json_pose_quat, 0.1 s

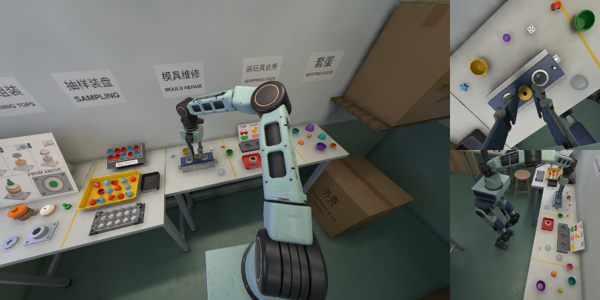R 569 194 885, -1 0 -100, -31 -95 0, 28. Base. Head -9 46. Camera -1 123 1494, 69 -10 -72, -15 -99 0
{"arm": {"position": [0.569, 0.194, 0.885], "rotation": [0.001, -0.987, 0.158, 0.004], "gripper": 0.028}, "base": [0.000, 0.000, 0.000], "head": [-0.148, 0.805]}

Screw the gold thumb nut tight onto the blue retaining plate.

{"arm": {"position": [0.568, 0.195, 0.884], "rotation": [-0.003, -0.922, 0.387, 0.003], "gripper": 0.020}, "head": [-0.146, 0.805]}
